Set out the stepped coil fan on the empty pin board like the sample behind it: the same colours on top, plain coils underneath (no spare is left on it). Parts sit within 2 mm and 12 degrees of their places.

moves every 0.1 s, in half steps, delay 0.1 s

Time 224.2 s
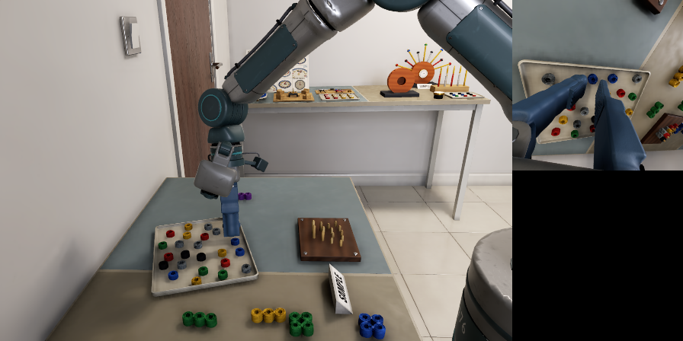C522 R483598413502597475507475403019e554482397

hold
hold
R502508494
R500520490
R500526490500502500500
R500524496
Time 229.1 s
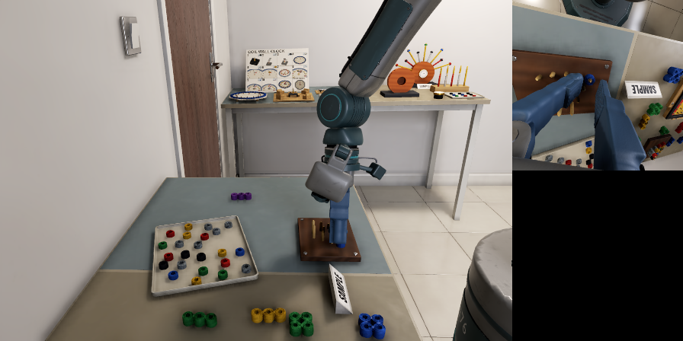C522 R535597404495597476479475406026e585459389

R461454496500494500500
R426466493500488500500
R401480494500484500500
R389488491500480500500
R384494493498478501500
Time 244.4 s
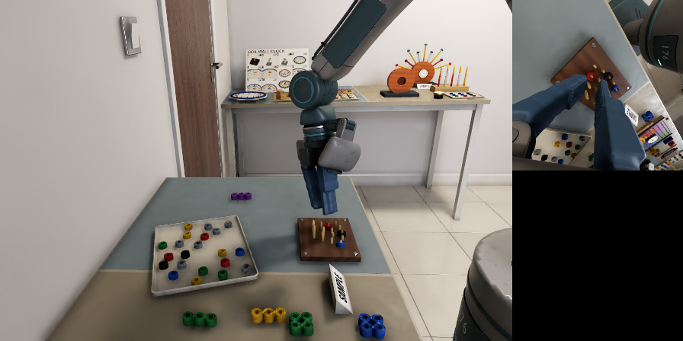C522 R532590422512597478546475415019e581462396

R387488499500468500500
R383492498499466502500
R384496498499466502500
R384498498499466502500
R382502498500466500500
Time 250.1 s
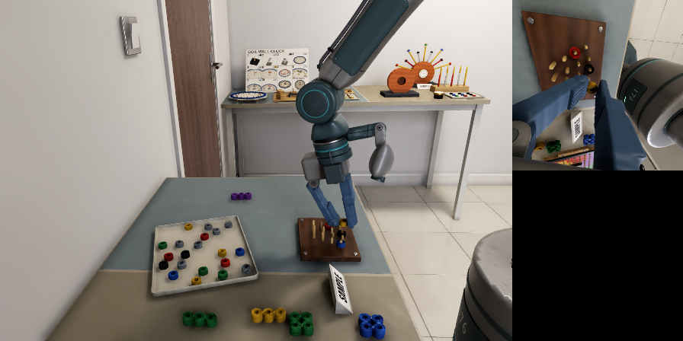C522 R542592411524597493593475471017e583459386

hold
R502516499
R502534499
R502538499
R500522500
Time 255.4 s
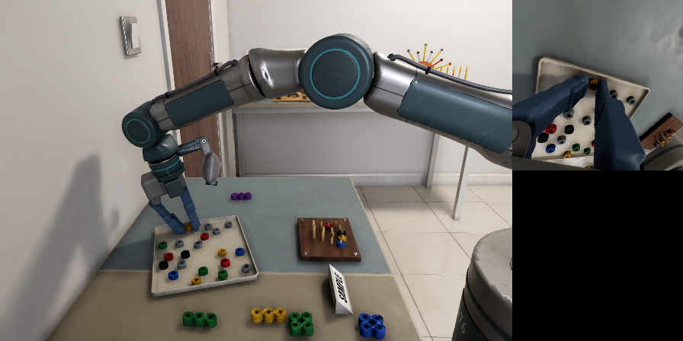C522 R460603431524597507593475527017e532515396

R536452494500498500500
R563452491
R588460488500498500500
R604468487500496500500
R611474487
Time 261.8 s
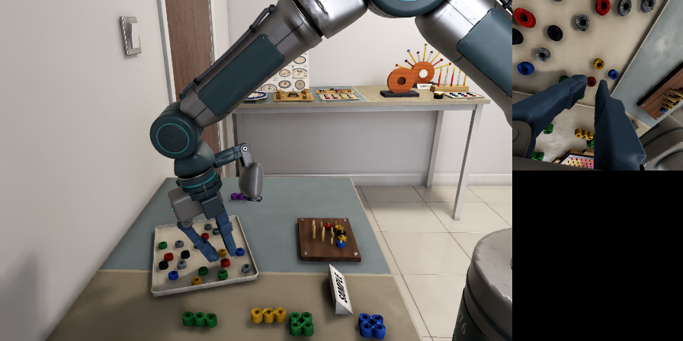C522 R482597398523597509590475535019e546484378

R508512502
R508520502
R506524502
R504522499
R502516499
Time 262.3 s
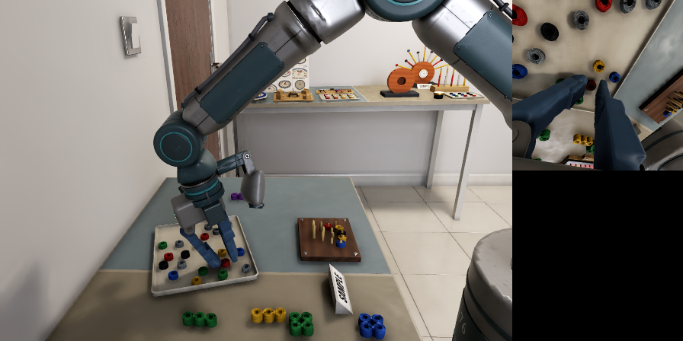C522 R483602398523597509590475535019e545485379

R501508498
hold
R502500501
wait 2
R502500501500502500494
hold
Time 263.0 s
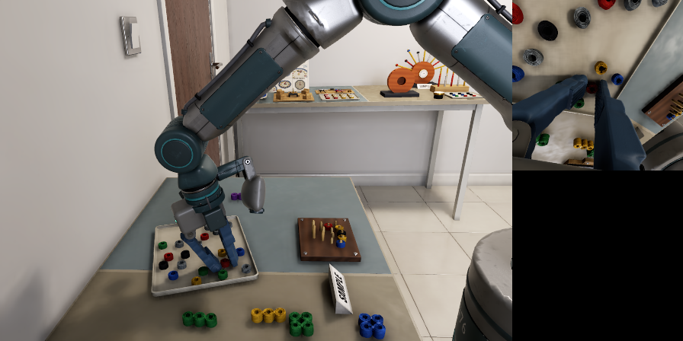C522 R483604398523597509590475535018e544486379

R502500501500500500500
hold
R502492501
R502478501
R513462506
R533450515
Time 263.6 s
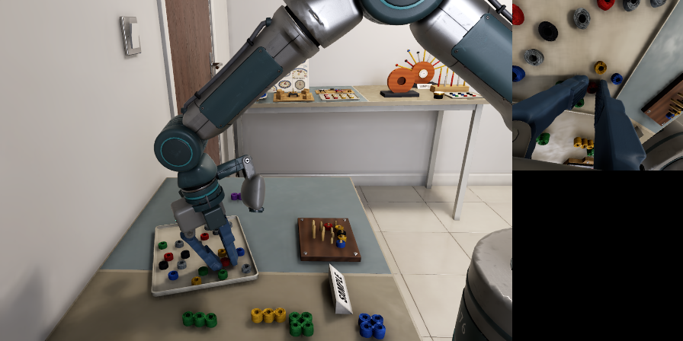C522 R483602398523597509590475535017e545485379

R559450528500502500500
R585456539
R601466548500504500500
R607472551501504498500
R606480552500504498500
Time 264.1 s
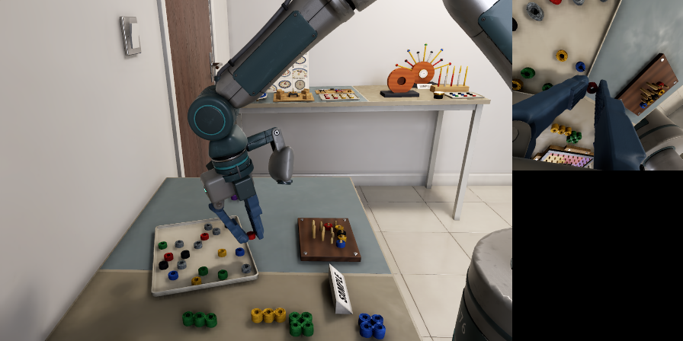C522 R498592405522597508591476533017e558473381

R607486551
R609490551500502498500
R609492551500504498500
R604500549
R596506546500504498500
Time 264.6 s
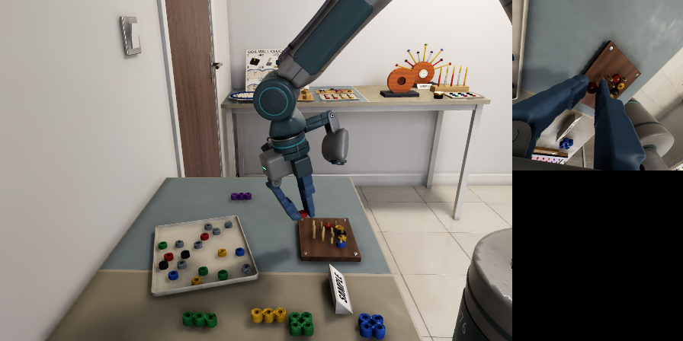C522 R525589418523597507592476531017e575463386

R578512535
R552514523
R526512511502500500500
R511506504
hold
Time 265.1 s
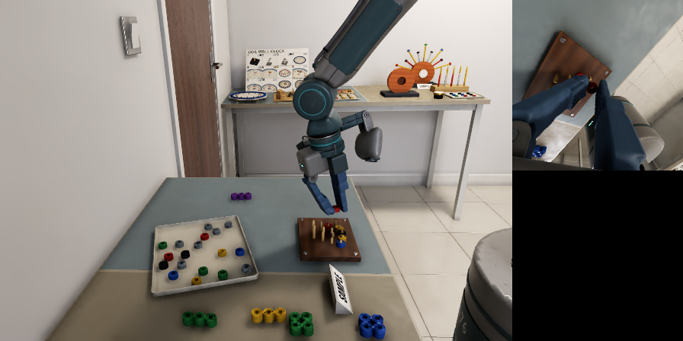C522 R542592427524597507592475529017e582460389

hold
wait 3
R501498496
hold
hold
hold
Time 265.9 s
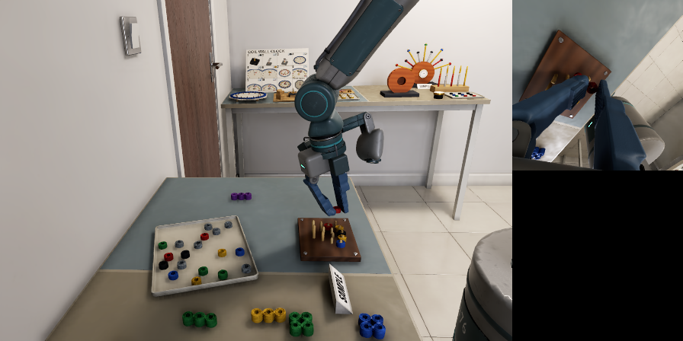C522 R542593427523597507592475529017e582460389

R502516498
R502532498
R502536498
R500522498
R502508498
hold
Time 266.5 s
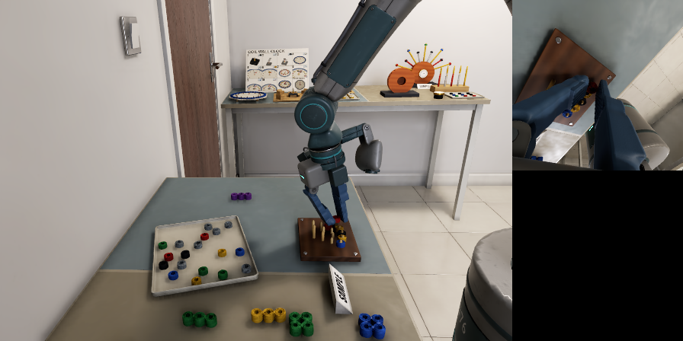C522 R542599427524597507592475529017e578462391

hold
hold
R500498498500500500510
hold
hold
R502498500
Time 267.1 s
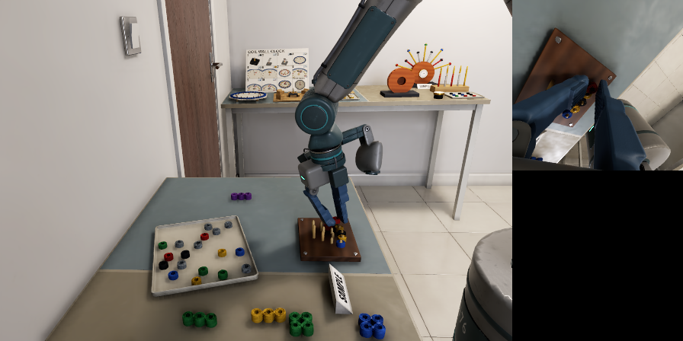C522 R542599427523597507592476529019e578462391

R500498500
R498480500
R494462499500502500496
R475454495500506500500
R449460492500510500500
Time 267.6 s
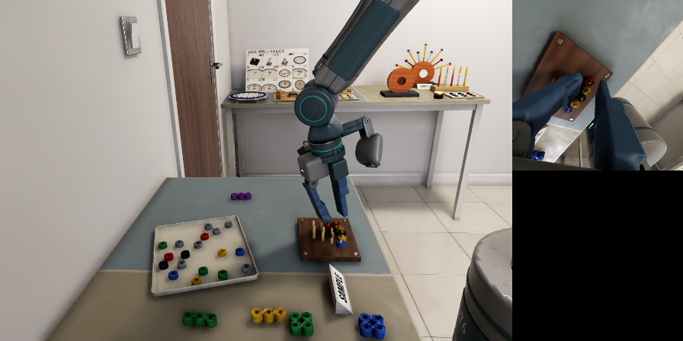C522 R541594427523597507593476528027e581461390

R418474491500516498500
R399484487500522498500
R391490487500526500500
R389492486500526502500
R390496487500526502500
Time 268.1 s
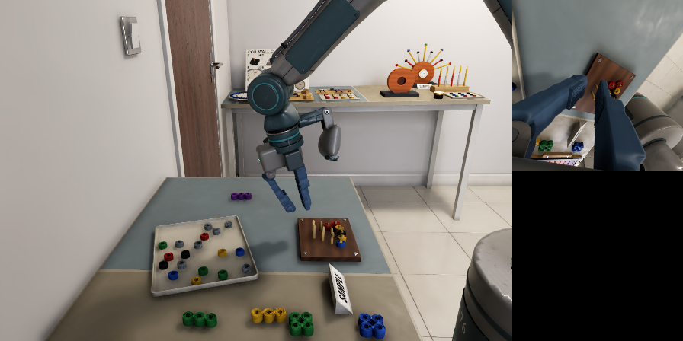C522 R519589424525597503596475512019e571466390

R390500486500526500500
R389504485500526500500
R388508487500526502500
R389512488500526502500
R392516488500526502500
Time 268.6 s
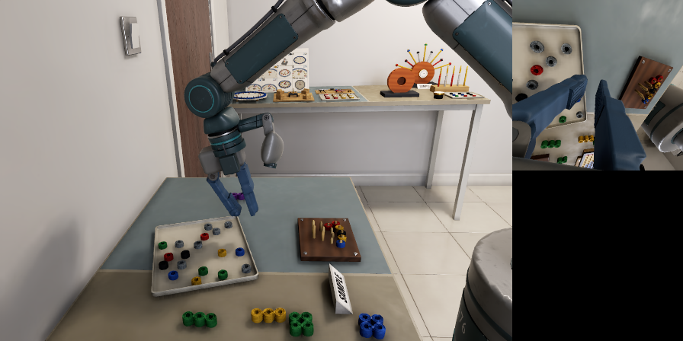C522 R491590421525597497596474490019e554480392

R400522487500526502500
R412528490501524502500
R441530493501518502500
R469526497501512502500
R490514498
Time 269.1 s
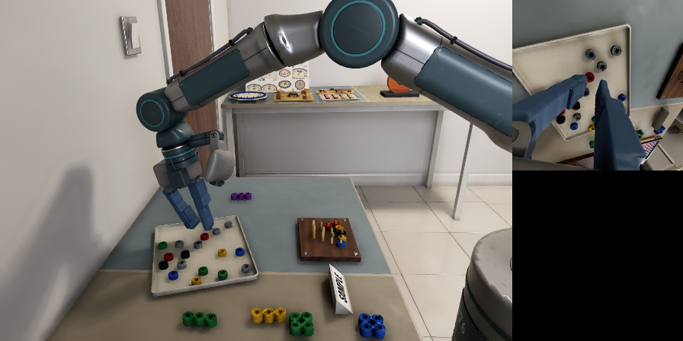C522 R469596419525597493592474472019e539500394

hold
hold
hold
R508506499
R512516497
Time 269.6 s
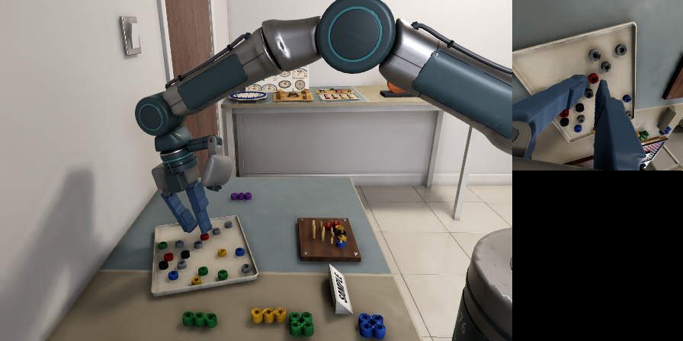C522 R468598419524597492592475470019e537502395

R512524497
R504522498
R502518499
R501512497
hold
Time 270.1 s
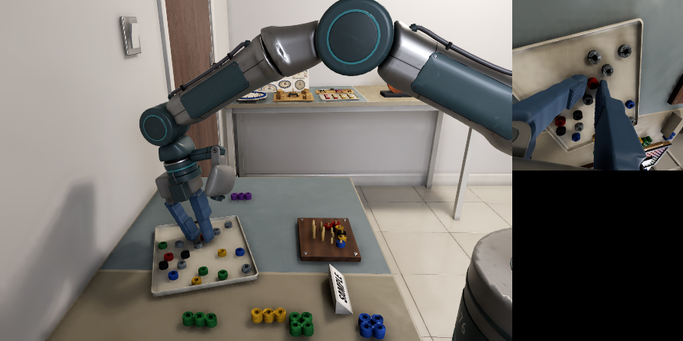C522 R470603418524597492592475470019e537502395

hold
R502500499
hold
hold
R502500499500500500494
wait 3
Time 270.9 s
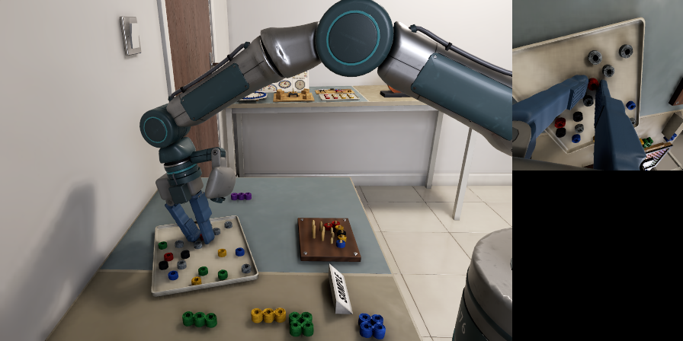C522 R470604418524597492592475470017e537503395

R502492499
R502480499
R514464496500494500500
R533452494500486500500
R558450493500472500500
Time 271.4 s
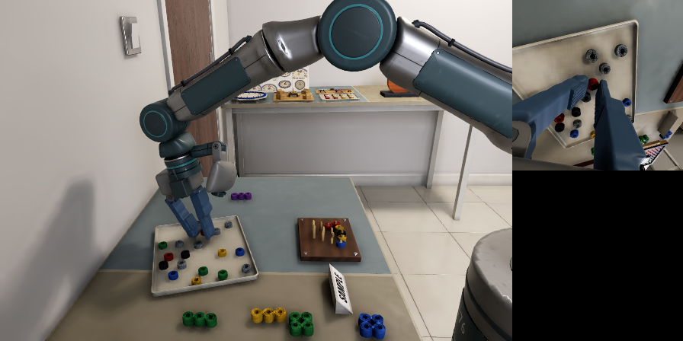C522 R471600418524597493593475473017e538501395

R581456492500458500500
R596466489500450500500
R602474488500446500500
R605480487500446500500
R605484487500446498500
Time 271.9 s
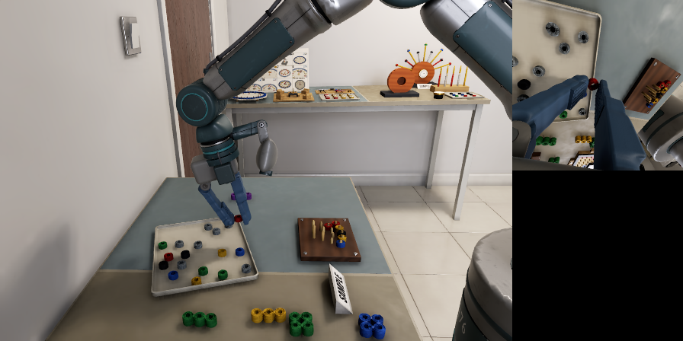C522 R492591416524597502597476510017e552481389

R605486489500446498500
R603488488500444498500
R604492488500446500500
R604496488500446500500
R603502488501446498500
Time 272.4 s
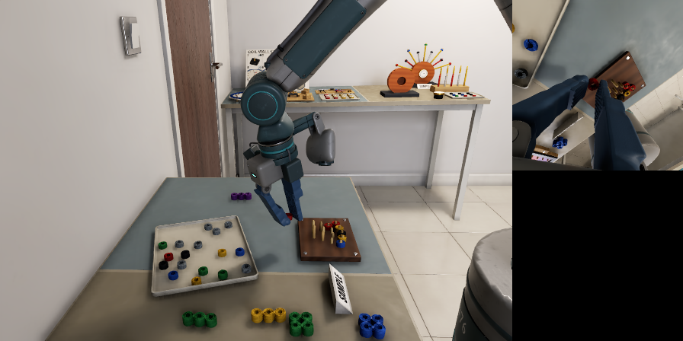C522 R518589413520597513581476553017e570465383

R595506488501446498500
R574510489500454500500
R549514493500468500500
R525512498499484499500
R510506499
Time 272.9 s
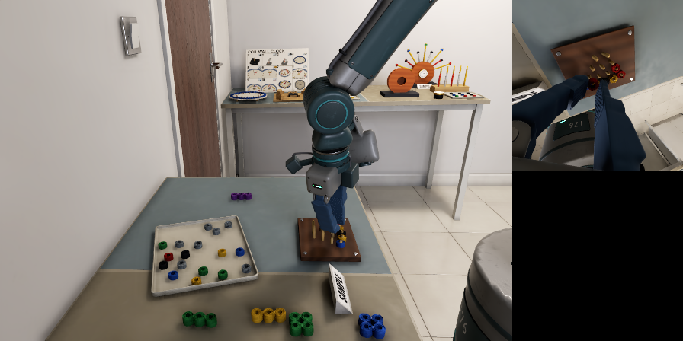C522 R536592411514597520555476580017e585457378

hold
hold
R502516499
R502534499
R502536499
R502522499
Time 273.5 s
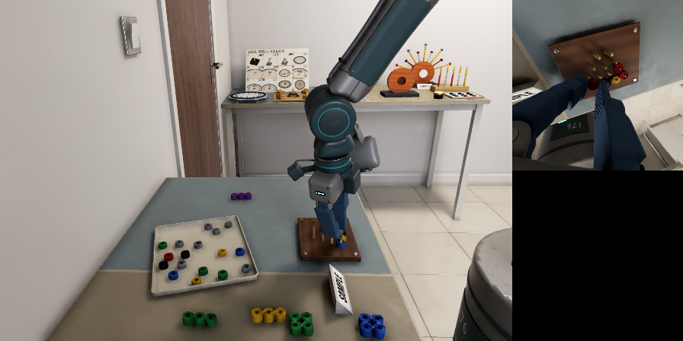C522 R537596411514597520555476580017e582458379

R502508499501498502500
hold
hold
hold
R502498499500500500510
hold
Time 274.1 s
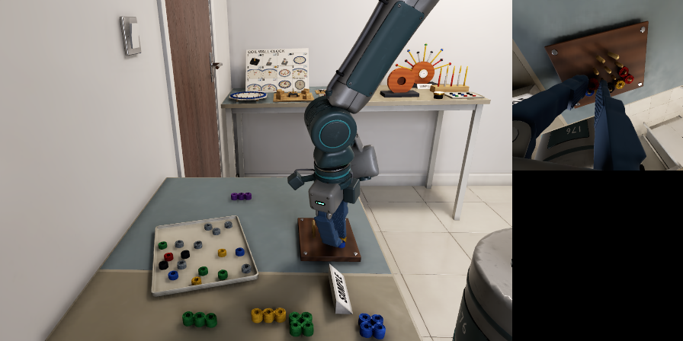C522 R537599411514597520554475580017e580459380

R503496500
hold
R503484503
R501464502500500500492
R489450496500508500500
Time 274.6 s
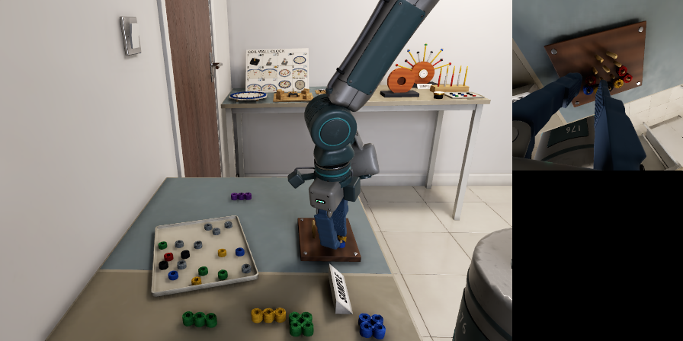C522 R537597411514597520554475581027e580459380

R467454488500522500500
R442468481500542500500
R422480475501562499500
R411488471501574499500
R405492468500578500500
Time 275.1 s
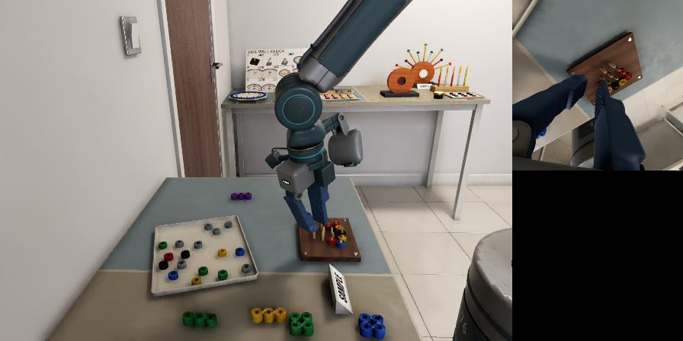C522 R524589407520597515577475558019e579459378

R405496467499580502500
R403498468499580502500
R402502468500580500500
R404506468500580500500
R403510468500580502500
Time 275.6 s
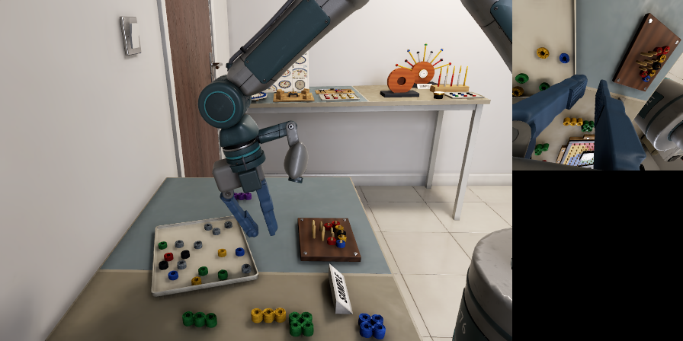C522 R500589399526597499597474496019e561471381

R405514468500580502500
R408520471501580502500
R415528474499580503500
R434530479500570503500
R460528488500548503500
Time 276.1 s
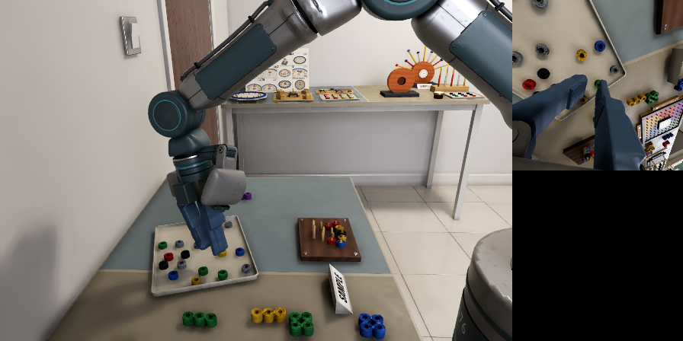C522 R477594392519597483572475435019e547484383

R484520495500526503500
hold
hold
R503498499500500500500
hold
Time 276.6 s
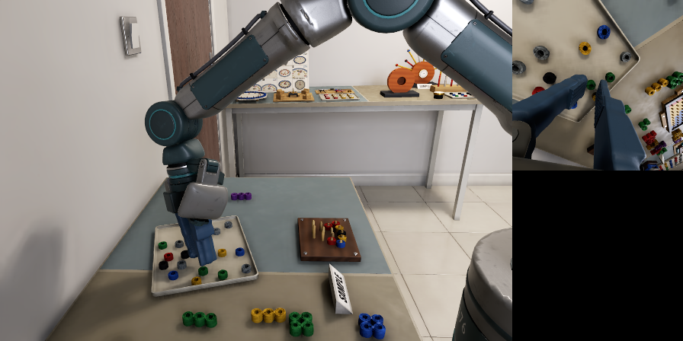C522 R473597391515597481560475424019e544488384

hold
hold
hold
R502496501
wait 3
R506508494
R508518491
R507524493
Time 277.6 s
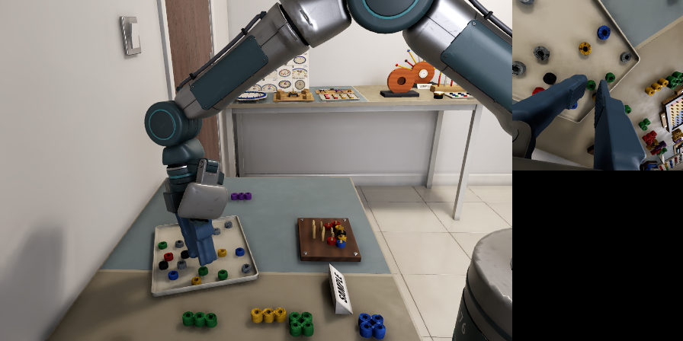C522 R473598391515597481560475424019e544488384

R501522498
R502518501
R502512501
R503506499
hold
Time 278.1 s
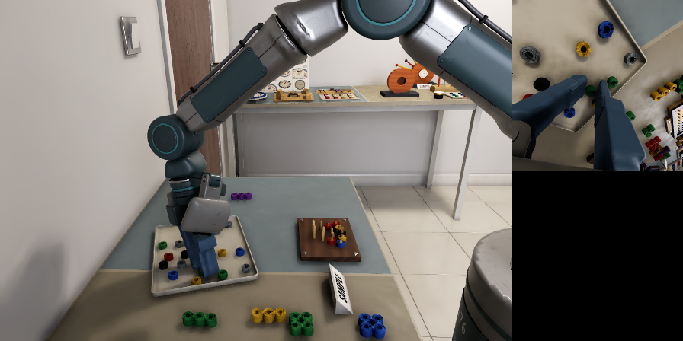C522 R474603390516597480560475424019e542490384

hold
R501500498500500500496
hold
R501500498500500500494
hold
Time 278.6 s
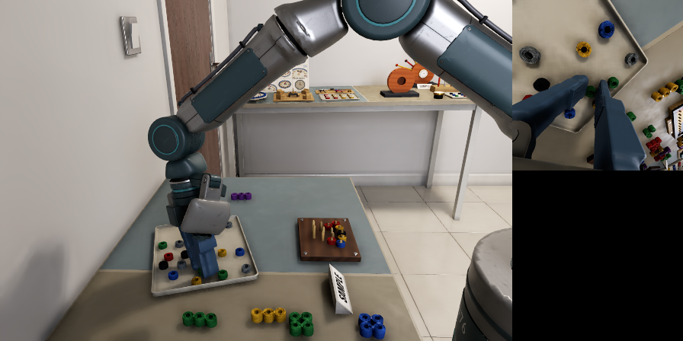C522 R474604390515597481560475424017e542490384

R503498499
R503486499500500500506
R504472500
R518456504500506500500
R540452511500514500500
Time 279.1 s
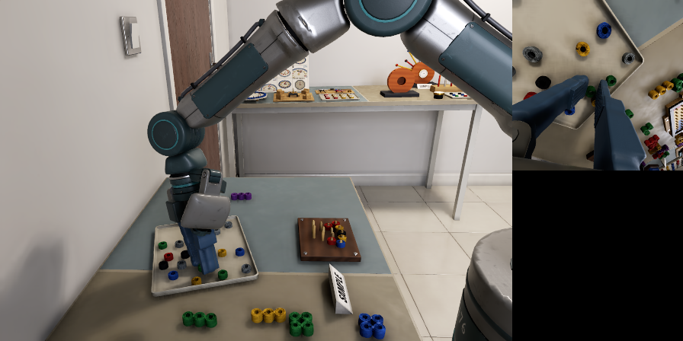C522 R474601390515597481560475424017e543489384

R566454522500522500500
R585462528500530500500
R594470531500534500500
R598476530500534500500
R597482532501534498500
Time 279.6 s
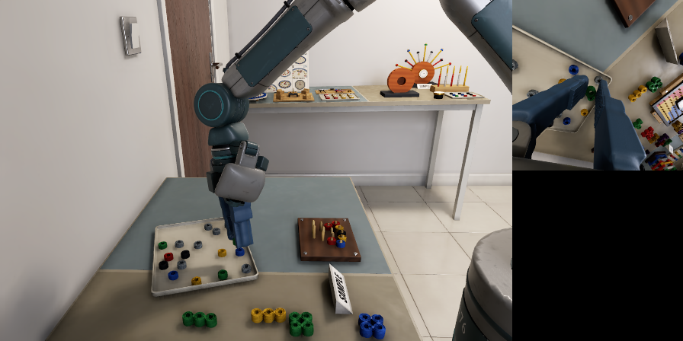C522 R492592396509597478541476412017e557475386

R599484532501534498500
R599488532500534498500
R600490532500534498500
R599496532500534498500
R597498531500534498500
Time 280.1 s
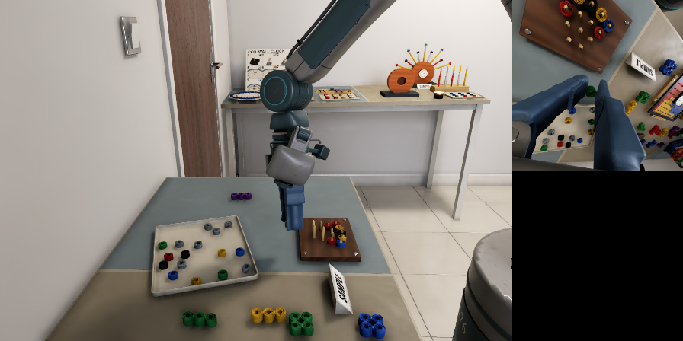C522 R517589405503597475513475404017e576463388

R592504527500534498500
R582508526500532498500
R559514518502524500500
R535514512502514500500
R517510502501506498500
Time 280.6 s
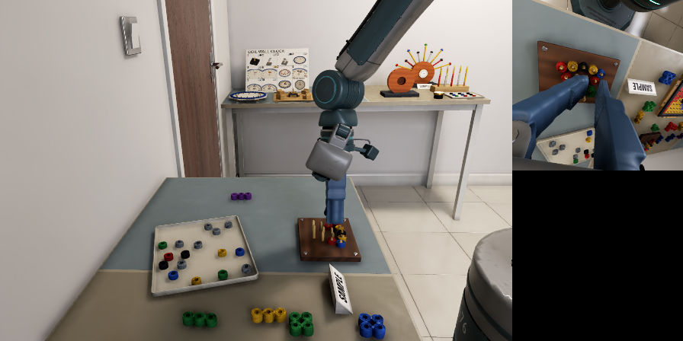C522 R536591411496597475488475404017e588458390

hold
hold
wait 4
R500498498
hold
hold
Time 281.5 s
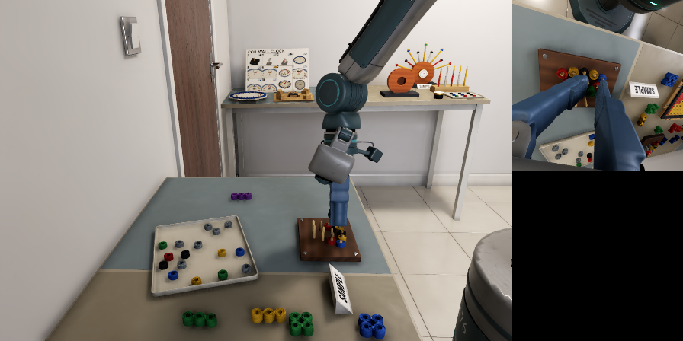C522 R537592411497597475486475404017e589458391

hold
R501516498
R501534498
R501536498
R501522498
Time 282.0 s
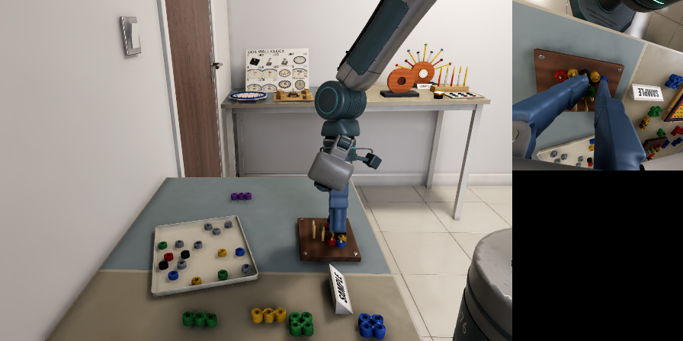C522 R537597411497597475486475404017e586459392

R501508498
hold
hold
R502500500500500500510
hold
R501498498
